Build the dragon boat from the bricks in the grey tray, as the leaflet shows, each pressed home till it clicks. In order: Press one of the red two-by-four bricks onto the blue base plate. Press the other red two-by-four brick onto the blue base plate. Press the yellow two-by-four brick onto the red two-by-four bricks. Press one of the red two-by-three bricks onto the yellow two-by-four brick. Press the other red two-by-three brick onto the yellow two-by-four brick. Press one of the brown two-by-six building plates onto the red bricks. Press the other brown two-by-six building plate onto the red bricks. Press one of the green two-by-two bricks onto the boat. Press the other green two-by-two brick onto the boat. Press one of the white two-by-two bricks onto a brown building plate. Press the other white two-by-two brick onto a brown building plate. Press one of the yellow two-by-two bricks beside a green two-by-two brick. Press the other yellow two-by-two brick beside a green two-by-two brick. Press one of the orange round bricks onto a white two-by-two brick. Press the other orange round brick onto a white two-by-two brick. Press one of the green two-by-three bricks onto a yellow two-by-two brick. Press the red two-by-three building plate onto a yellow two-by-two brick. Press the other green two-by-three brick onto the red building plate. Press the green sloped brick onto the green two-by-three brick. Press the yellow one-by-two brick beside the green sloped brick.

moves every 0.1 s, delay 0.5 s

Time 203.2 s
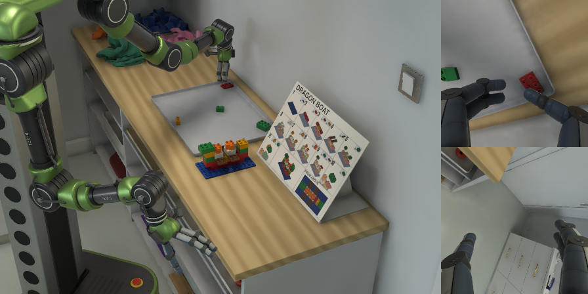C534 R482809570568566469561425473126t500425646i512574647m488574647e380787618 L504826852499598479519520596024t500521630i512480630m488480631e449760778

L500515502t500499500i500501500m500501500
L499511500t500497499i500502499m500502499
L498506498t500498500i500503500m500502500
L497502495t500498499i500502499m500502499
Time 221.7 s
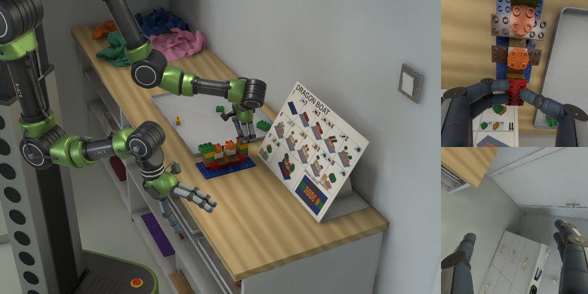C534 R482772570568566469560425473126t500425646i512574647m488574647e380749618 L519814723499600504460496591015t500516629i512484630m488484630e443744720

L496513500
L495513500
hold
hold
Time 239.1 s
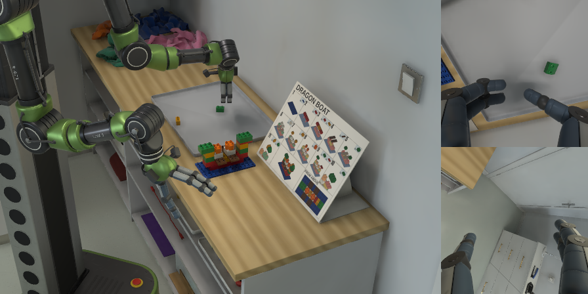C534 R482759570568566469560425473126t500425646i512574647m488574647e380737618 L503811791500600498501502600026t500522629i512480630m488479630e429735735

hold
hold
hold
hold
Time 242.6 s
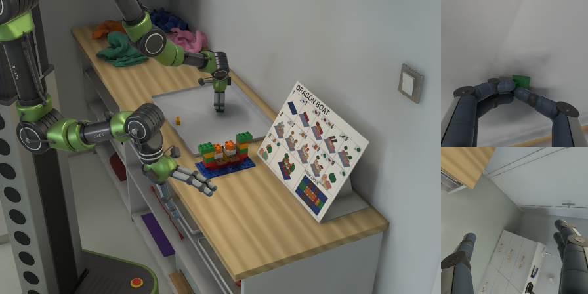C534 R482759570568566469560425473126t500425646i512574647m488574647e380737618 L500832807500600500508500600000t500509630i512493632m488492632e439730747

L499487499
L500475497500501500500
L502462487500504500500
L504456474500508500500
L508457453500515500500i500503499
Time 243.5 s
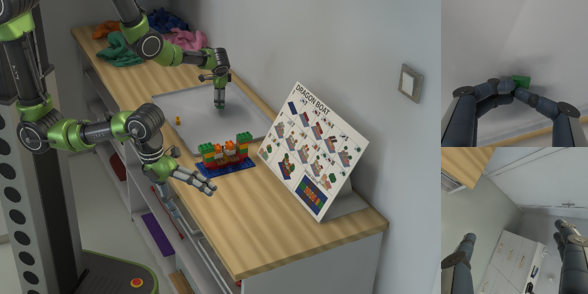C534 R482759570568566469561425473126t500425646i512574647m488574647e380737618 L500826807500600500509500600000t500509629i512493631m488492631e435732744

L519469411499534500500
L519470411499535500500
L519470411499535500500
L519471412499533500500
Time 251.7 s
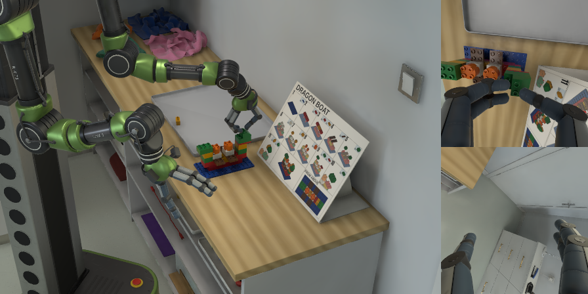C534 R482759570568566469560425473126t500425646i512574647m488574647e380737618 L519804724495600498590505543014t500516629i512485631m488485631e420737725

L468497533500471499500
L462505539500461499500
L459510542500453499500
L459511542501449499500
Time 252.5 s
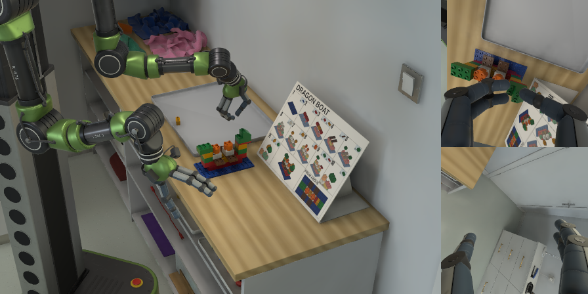C534 R482759570568566469560425473126t500425646i512574647m488574647e380737618 L508797735498600496571504570014t500516629i512485631m488485631e409737725

L465511536501445501500
L466511536501445501500
L466511535501445501500
L466510535501445501500
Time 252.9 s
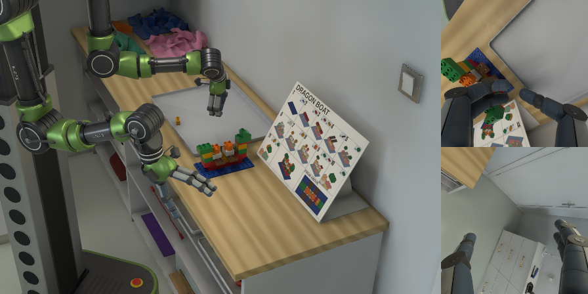C534 R482760570568566469560425473126t500425646i512574647m488574647e380737618 L496801748502600496520504598014t500516629i512485631m488485631e405737725

L465510536500446501500
L464510537501446500500
L463511537502446497500
L463513537503448496500
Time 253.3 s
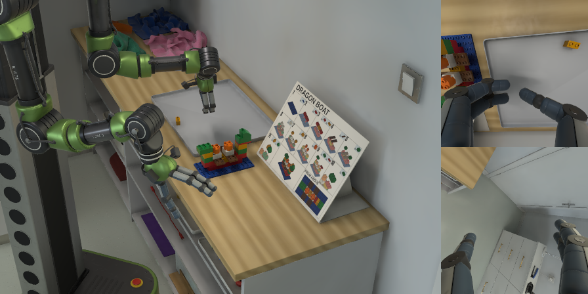C534 R482760570568566469560425473126t500425646i512574647m488574647e380737618 L486804758504600498467503594014t500516629i512485631m488485631e406737725

L463514537503451495500
L467517533501458497500
L473520527499468500500
L482522519496479504500
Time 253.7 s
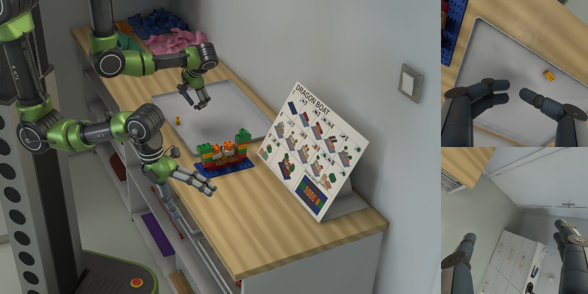C534 R482760570568566469560425473126t500425646i512574647m488574647e380737618 L474808771505600501415503552014t500516629i512485631m488485631e409737725

L490522511494489506500
L496517506494495506500
L498510502
hold
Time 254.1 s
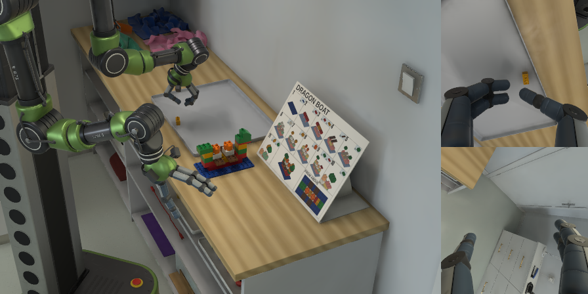C534 R482759570568566469560425473126t500425646i512574647m488574647e380737618 L464813781508600506400507507014t500516629i512485631m488485631e410737726

hold
hold
hold
hold
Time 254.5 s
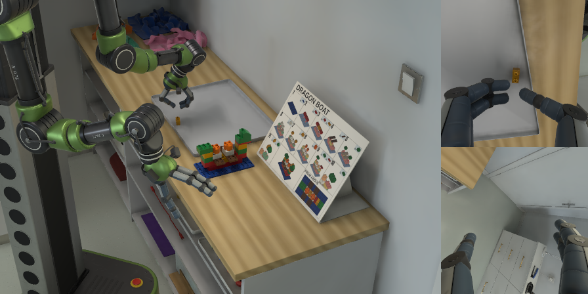C534 R482760570568566469561425473126t500425646i512574647m488574647e380737618 L459820786502600502401502488014t500516629i512485631m488485631e416737731

hold
L500505500
L500511499
L500520499
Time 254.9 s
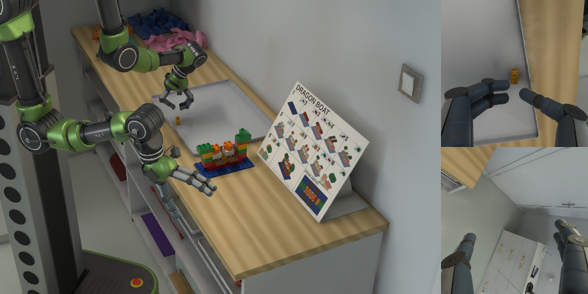C534 R482759570568566469560425473126t500425646i512574647m488574647e380737618 L459821786500600500401500487014t500516629i512485631m488485631e417737732

L500525499
L500525500
L500522500
L499514500
hold
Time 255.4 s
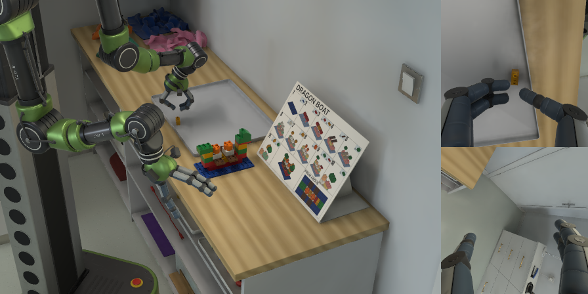C534 R482760570568566469561425473126t500425646i512574647m488574647e380737618 L459823786500600500401500488014t500516629i512485631m488485631e418736733

hold
hold
hold
Lt500495500i500505500m500505500
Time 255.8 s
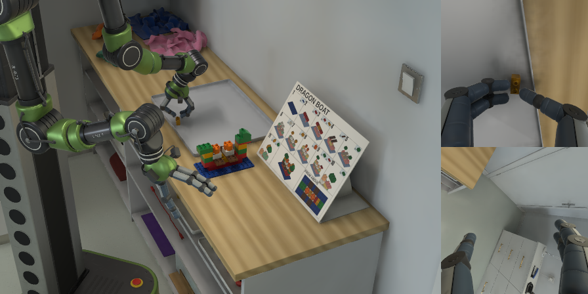C534 R482760570568566469561425473126t500425646i512574647m488574647e380737618 L459831786500600500401500488014t500516629i512485631m488485631e421736736

hold
Lt500495500i500505500m500505500
Lt500495500i500505500m500505500
Lt500495500i500505500m500505500
Lt500495500i500505500m500505500
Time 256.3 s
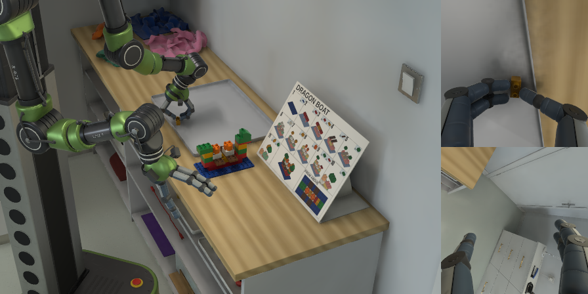C534 R482759570568566469560425473126t500425646i512574647m488574647e380737618 L459832786500600500401500488014t500516629i512485631m488485631e421736736

Lt500498499i500502499m500501499
Lt500496496i500503497m500503497
Lt500495495i500505496m500504496
Lm500504497
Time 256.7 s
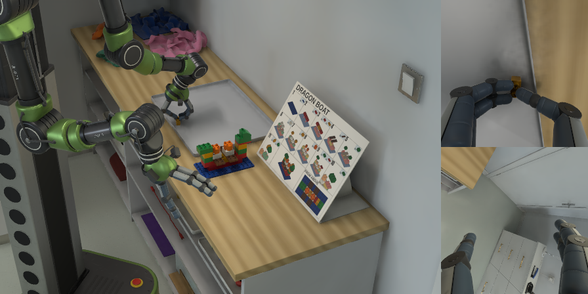C534 R482760570568566469561425473126t500425646i512574647m488574647e380737618 L459832786500600500401500488001t500509629i512491631m488491631e421736736

Lt500496497i500503498m500502498
Lm500502499
L499498500
L500488499t500496498
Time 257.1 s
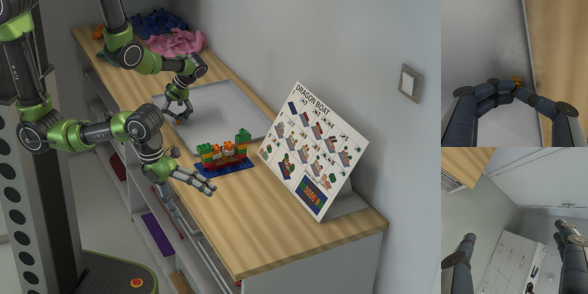C534 R482760570568566469560425473126t500425646i512574647m488574647e380737618 L459832786500600500401500488000t500509630i512492631m488492631e421736736

L500478498500502500500
L504468494500508500500
L508464489500515500500
L516465479500527500500t500495497
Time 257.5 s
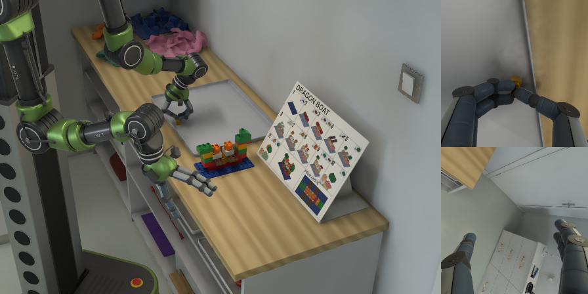C534 R482760570568566469561425473126t500425646i512574647m488574647e380737618 L459832786500600500401500488000t500509629i512492631m488492630e421736736

L523467471500538500500i500504498m500503499
L529473464500546500500
L531477461500551500500
L532481461500553500500t500494496
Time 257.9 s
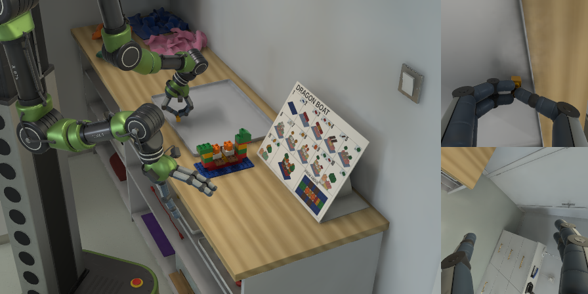C534 R482759570568566469560425473126t500425646i512574647m488574647e380737618 L460825785500600500400500492000t500509629i512492631m488492630e417737732

L530482462500554500500m500503498
L530483463500554500500
L529484464500554500500
L529484464500554499500
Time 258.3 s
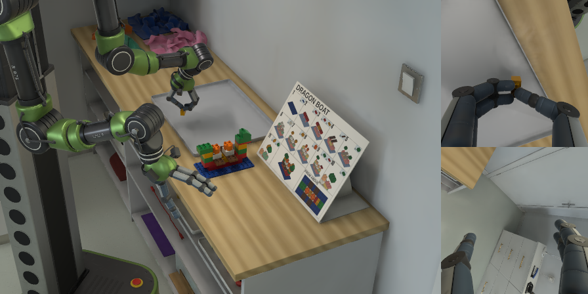C534 R482760570568566469560425473126t500425646i512574647m488574647e380737618 L466816778500600500403500526000t500509629i512492631m488492631e413737728

L529484464499554499500
L530483464499554499500
L530483463500553500500
L530483462500553500500
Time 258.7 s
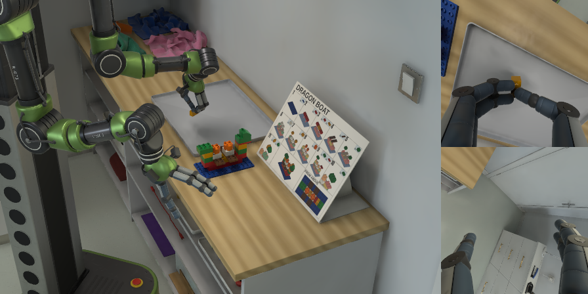C534 R482760570568566469561425473126t500425646i512574647m488574647e380737618 L477810765500600500435500576000t500509629i512492631m488492631e408737725

L531482461500554499500
L533481460499554499500
L535481458499553499500
L537480457499550499500
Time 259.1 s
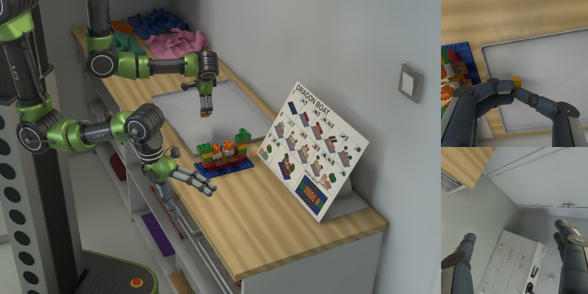C534 R482760570568566469560425473126t500425646i512574647m488574647e380737618 L488804752500600500497500600000t500509629i512492631m488492631e404737725

L537482457499546499500
L533488461499538499500
L527496467499528499500
L518507478499517499500
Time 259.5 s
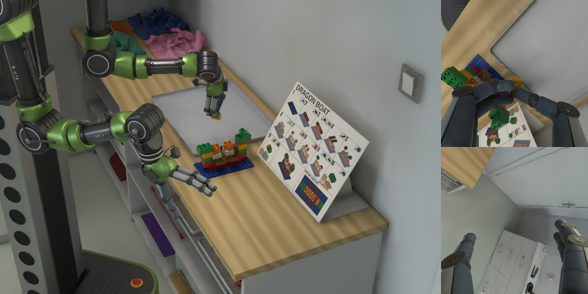C534 R482760570568566469560425473126t500425646i512574647m488574647e380737618 L499799740499600501554500584000t500509629i512492631m488492631e404737726

L511515487499509499500
L504514494t500496497i500503498m500502499
hold
hold
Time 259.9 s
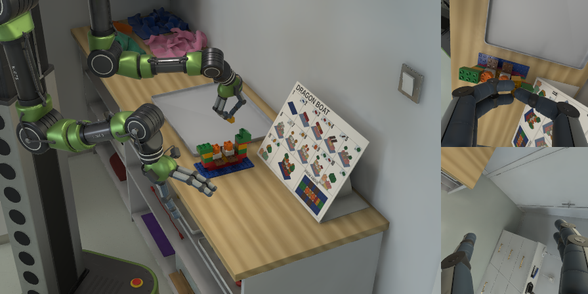C534 R482760570568566469561425473126t500425646i512574647m488574647e380737618 L510794726500600501588500548000t500509629i512492631m488492631e410737725

Lt500496498
hold
hold
hold
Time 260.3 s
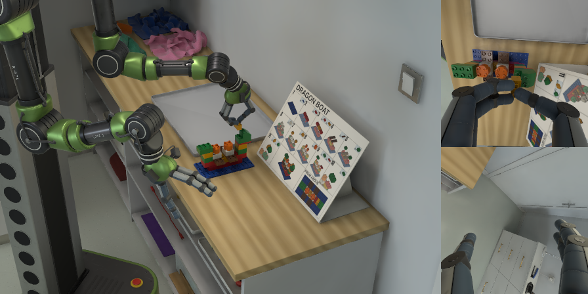C534 R482760570568566469560425473126t500425646i512574647m488574647e380737618 L514798722500600500592500538000t500509629i512492631m488492631e412737725

hold
L499500501
hold
hold
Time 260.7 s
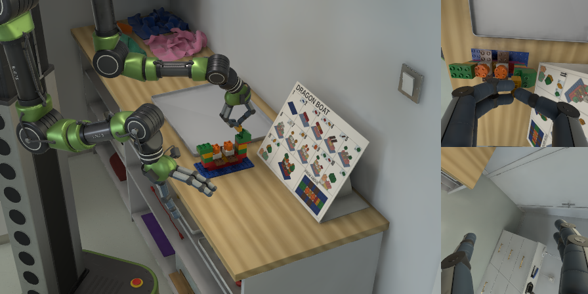C534 R482760570568566469560425473126t500425646i512574647m488574647e380737618 L514798721501600500592500538000t500509629i512492631m488492631e412737725

hold
L499502501500500498500
L500504502501500497500
L500507502501500497500
L500508502
L500510501
L500511501
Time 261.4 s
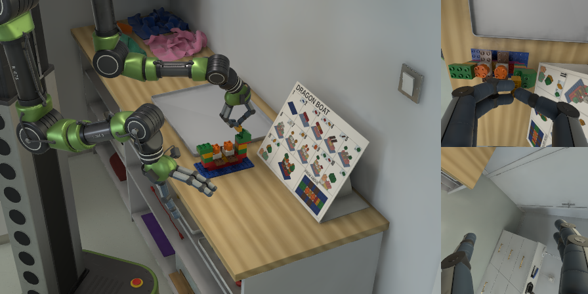C534 R482760570568566469560425473126t500425646i512574647m488574647e380737618 L514798722501600500592499538000t500509629i512492631m488492631e412737725

L500508501
L500505501
hold
L499501500
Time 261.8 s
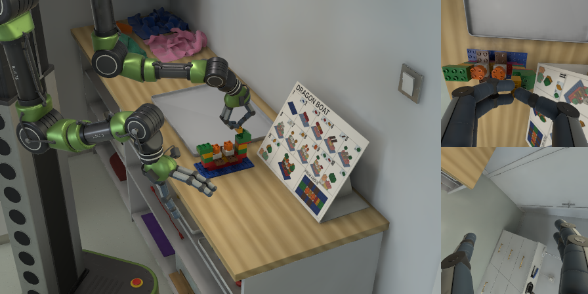C534 R482760570568566469560425473126t500425646i512574647m488574647e380737618 L515800722503600501592497538000t500509629i512492631m488492631e411737725

L499500500
hold
hold
L500500500
